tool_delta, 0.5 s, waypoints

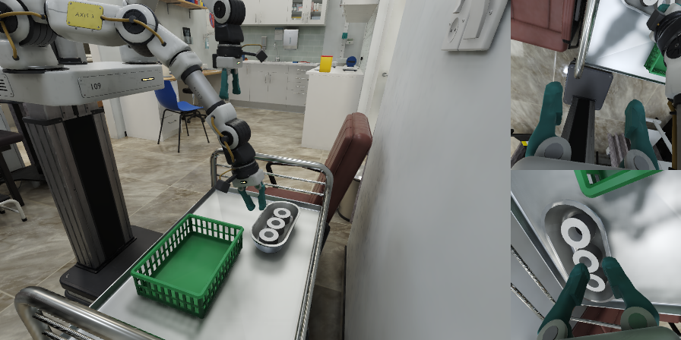R 12 368 552, 30 94 -13, -87 33 38, 16. L -67 111 728, 0 100 0, -33 0 -94, 72. Camera 1129, 1 44 90, 100 -3 0

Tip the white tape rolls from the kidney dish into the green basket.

R500509533 L500500500500500500500
